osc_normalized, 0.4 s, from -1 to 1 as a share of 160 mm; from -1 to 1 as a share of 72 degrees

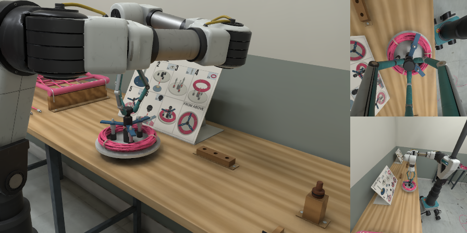R 454 -36 151, 0 1 -100, -59 81 0, 32, tips 0 -21 199, 21 10 199, -18 13 200. Camera -394 -666 522, 83 44 -35, 48 -88 2

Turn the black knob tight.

[-0.002, -0.003, 0.123, 0.000, 0.000, 0.000, 0.54, 0.000, -0.048, 0.005, 0.044, 0.022, 0.005, -0.039, 0.032, 0.006]
